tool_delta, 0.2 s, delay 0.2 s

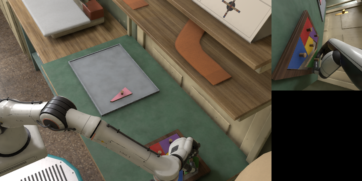R 244 1134 648, 67 74 9, -11 -2 99, 2, tips 24 48 155, 26 81 157, 9 61 102, -14 58 90, -30 56 81. Camera 1980, 0 73 68, 100 0 0

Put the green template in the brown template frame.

R502499504501499500498t500501499i500498499m500500500r500500500l500500500
